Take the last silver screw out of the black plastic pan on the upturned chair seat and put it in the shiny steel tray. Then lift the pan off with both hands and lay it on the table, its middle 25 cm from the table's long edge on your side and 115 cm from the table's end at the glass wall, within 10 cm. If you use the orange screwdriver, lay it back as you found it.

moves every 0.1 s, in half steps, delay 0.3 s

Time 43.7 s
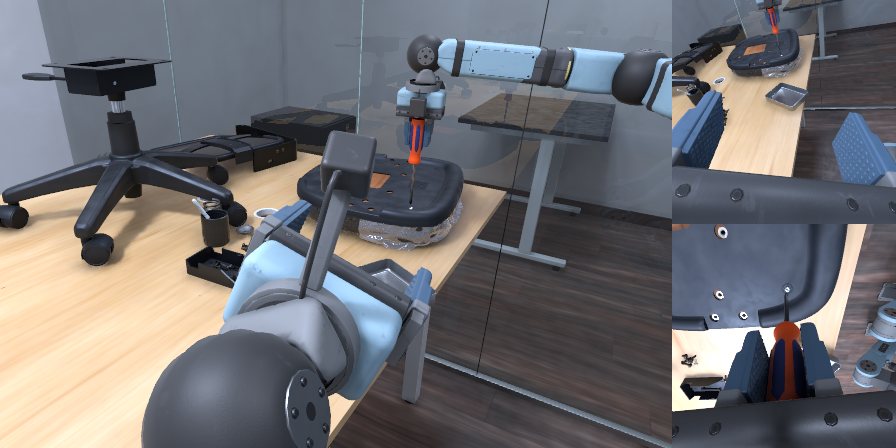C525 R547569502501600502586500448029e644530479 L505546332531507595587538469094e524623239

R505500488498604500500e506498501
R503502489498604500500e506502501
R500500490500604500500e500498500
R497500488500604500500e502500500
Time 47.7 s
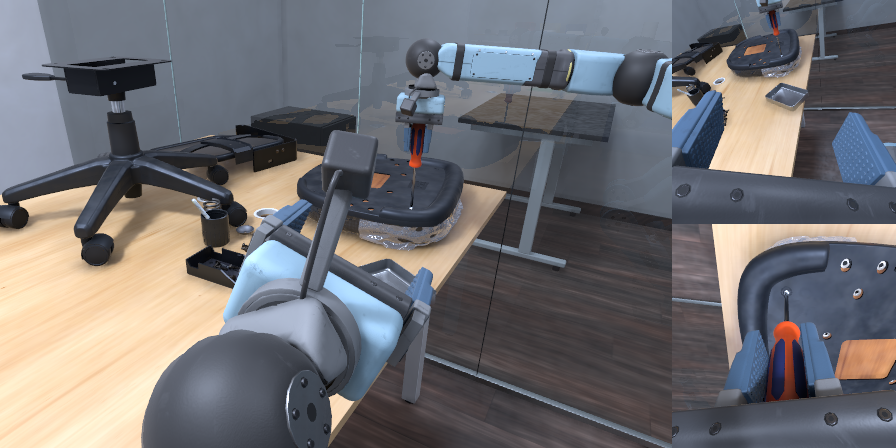C525 R545571495500600498400500504029e644529479 L505546332531507595587538469094e525623239

R508510508500402502500e511506502
R507510511500402502500e504498501
R505510511500402502500e506500501
R503512512500402502500e506506501
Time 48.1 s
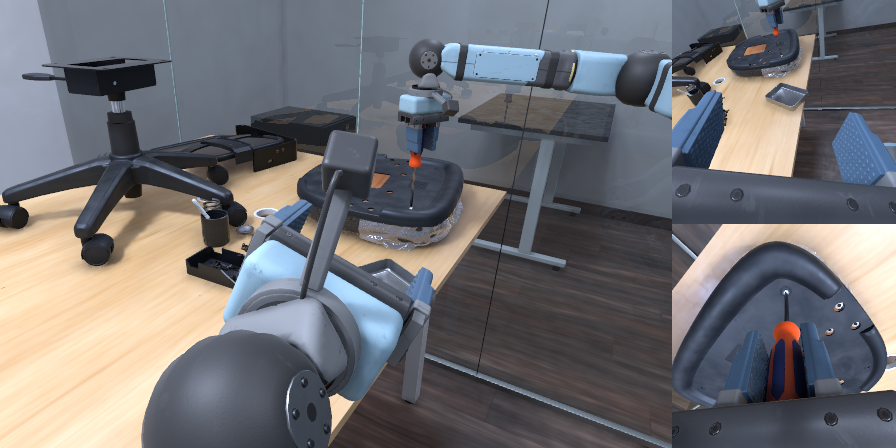C525 R548571496502600498423500436029e645530479 L505546332531507595587538469094e525623239

R501512512500402502500e504504501
R499510513500402502500e498502500
R495510514499402502500e500506500
R493510512499402502500e500508500
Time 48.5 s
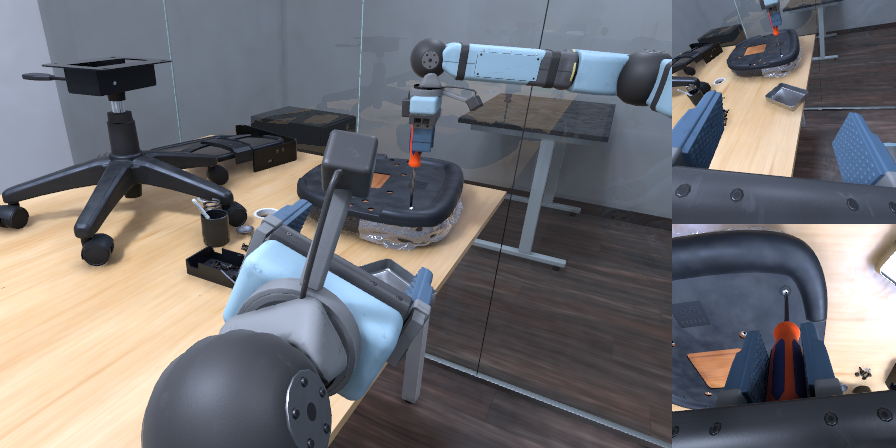C525 R549571498503600500486500401029e646530479 L505546332531507595587538469094e525623239

R492510510500402502500e496502499
R492510508500402502500e496504499 Le496504501
R490510509500402500500e494502499
R489510507500402502500e492500500
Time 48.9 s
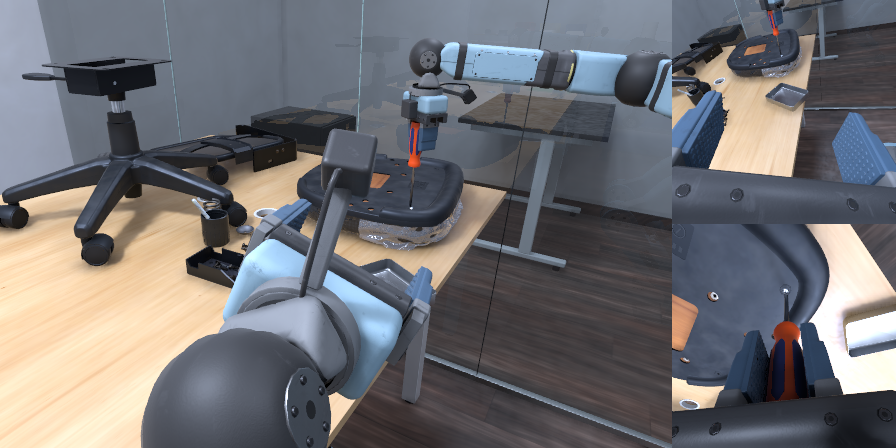C525 R548571501502600501556500417029e645530479 L505546332531507595587538469094e524623239

R489510505500402502500e496506499 Le502500500
R486510503500402502500e492504500
R488510501500406502500e496502499
R489510498500424502500e498506500 Le502500500
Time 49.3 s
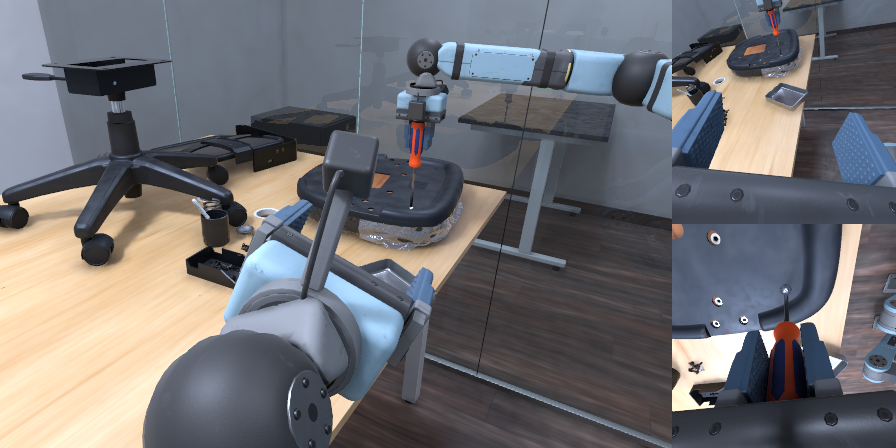C525 R546571502501600502597499476029e643530479 L505546332531507595587538469094e524623239

R492510500499444502500e498504500
R496510501499468502500
R498510500
hold
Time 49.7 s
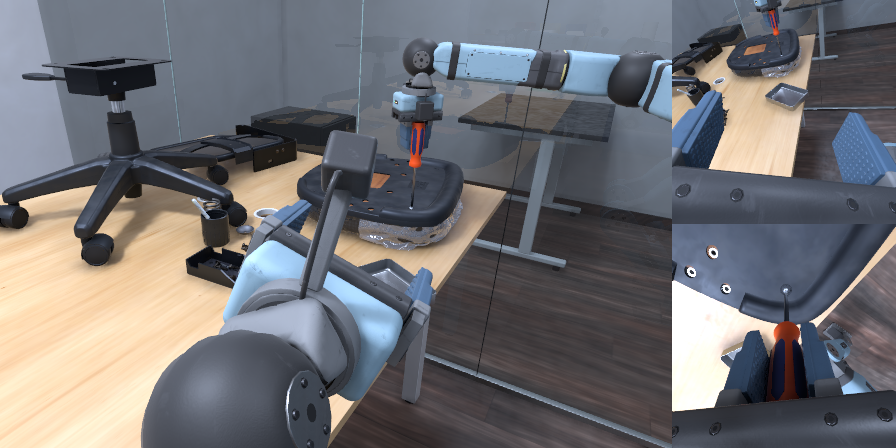C525 R544571502501600502595499532029e641530479 L505546332531507595587538469094e524623239

R498510500
hold
hold
hold
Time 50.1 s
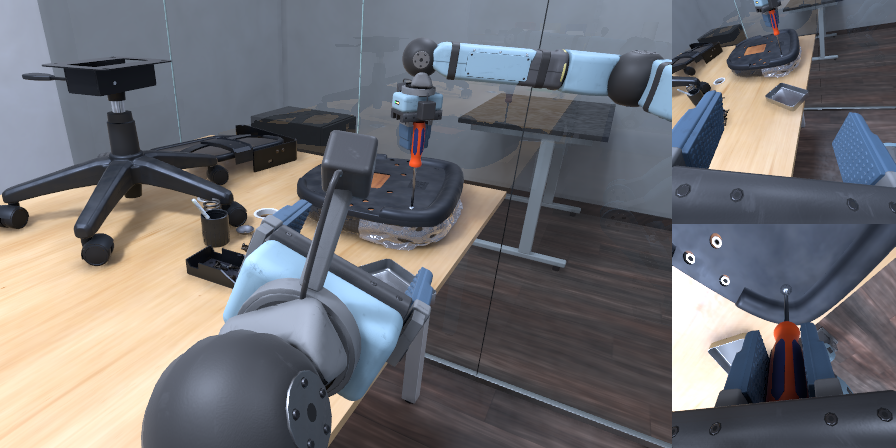C525 R544571502500600502593499537029e641530479 L505546332531507595587538469094e524623239

R498502500
R498496500500502502500
R502492500499520502500
R504488501499546502500
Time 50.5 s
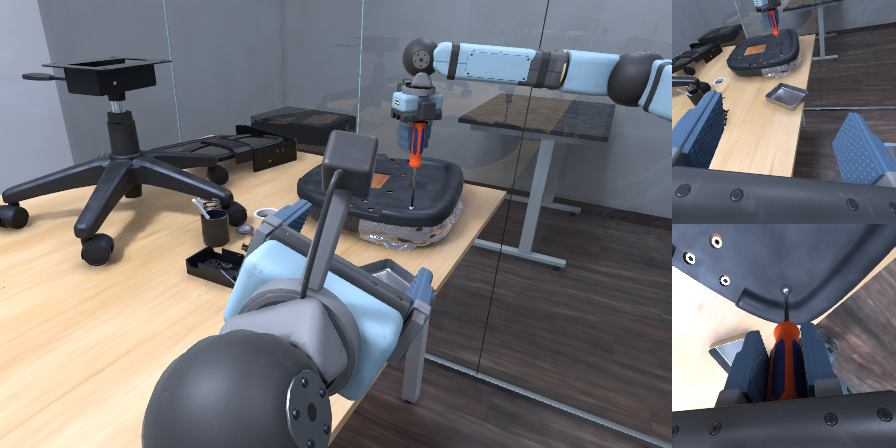C525 R544571502500600502593499537029e641530479 L505546332531507595587538469094e524623239

R509492502500572500500
R511498502500592498500e506496501
R512500499500602498500e506494501
R511500495500604500500e513498501
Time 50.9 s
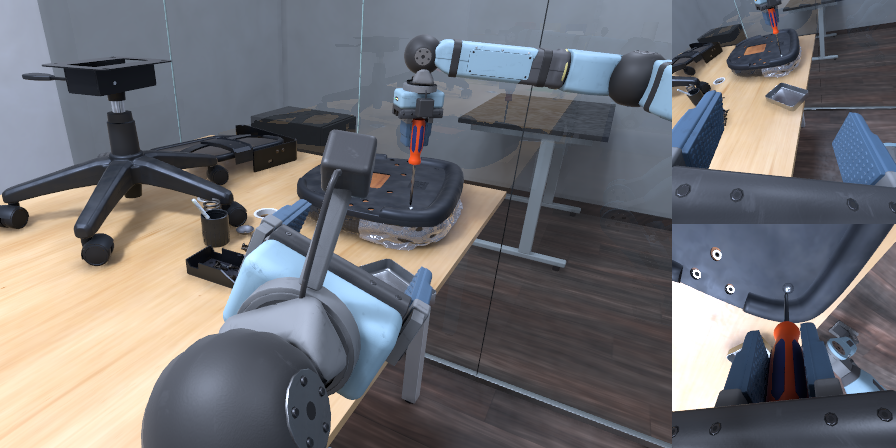C525 R545569502500600502600500504029e642530479 L505546332531507595587538469094e524623239

R511500493500604500500e513502501
R508500492500604500500e506496501
R506500490500604498500e504498499
R503500489500602500500e504500501 Le500498500
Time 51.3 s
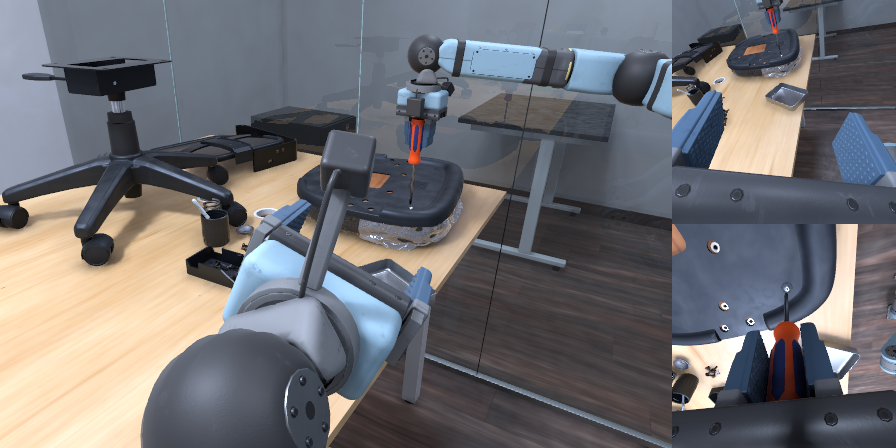C525 R547569502501600501574500432029e644530479 L505546332531507595587538469094e525623239

R503500487500602500500e504500501
R503500489498604500500e506498501
R500502490498604500500e500498500
R495500489500604500500
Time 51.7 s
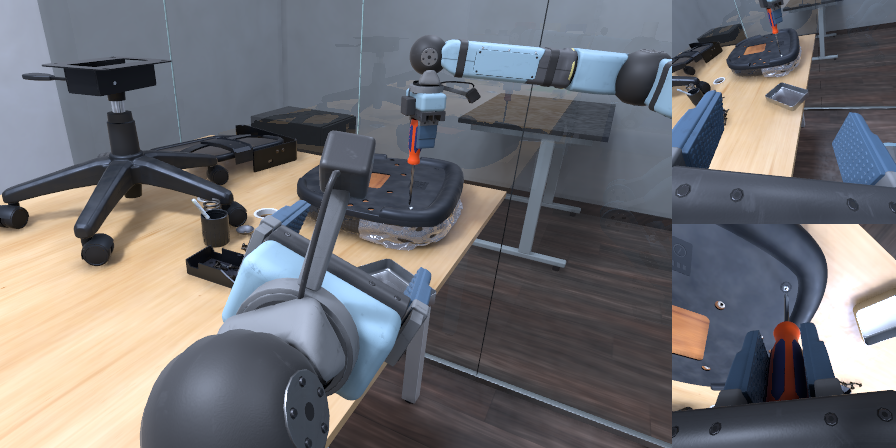C525 R548569499502600500504500400029e645529479 L505546332531507595587538469094e524623239

R493498489500604498500
R492498492500602500500
R490502494500602500500e492496500
R488502495500604500500e496494499
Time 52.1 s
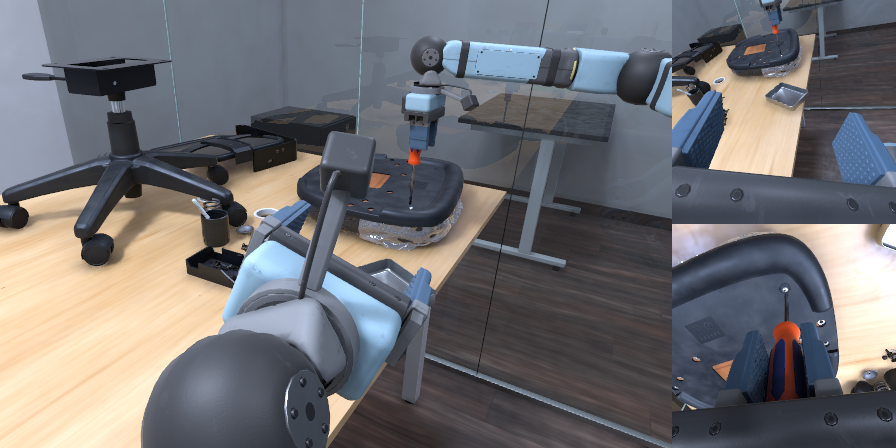C525 R548570497502600498431500428029e645529479 L505546332531507595587538469094e524623239

R489500497500604500500e494496499
R489500498500604500500e494498499
R488500501500604500500e489494498
R489500505500604500500
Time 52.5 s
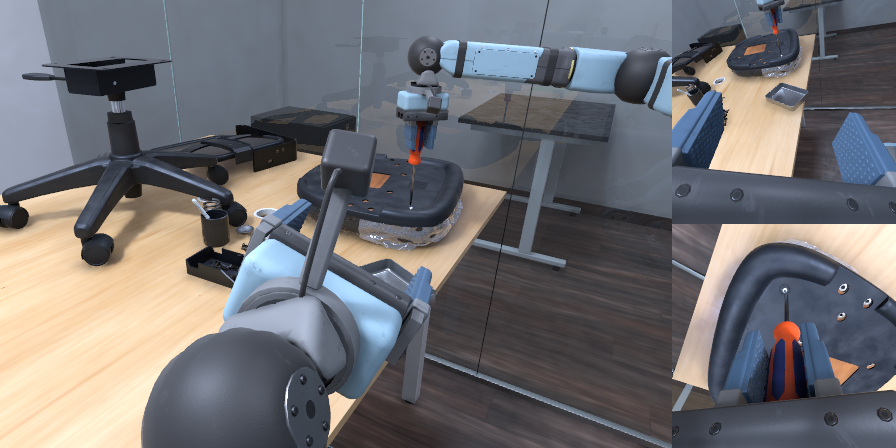C525 R545570496500600498400500499029e644529479 L505546332531507595587538469094e525623239

R489498507500604500500
R492498508500600500500
R496500507500582500500e496494499
R497500505500558500500
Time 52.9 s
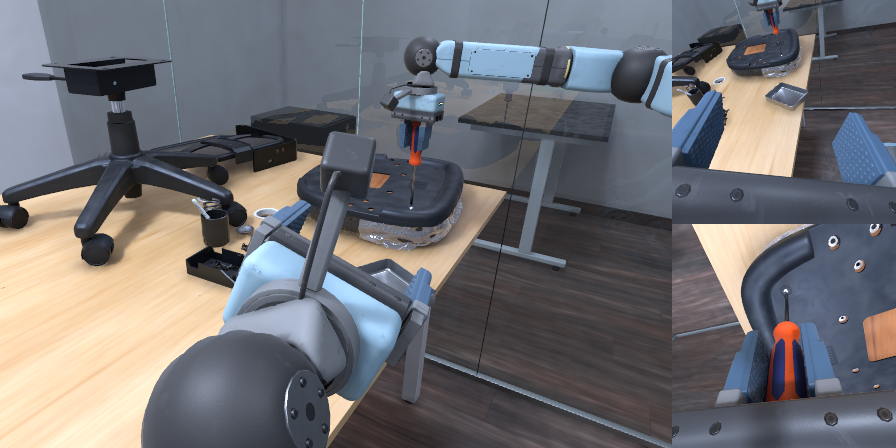C525 R543570497499600498429500571029e642528479 L505546332531507595587538469094e524623239

R499498502500530500500
R498500500500510500500
hold
R500500500
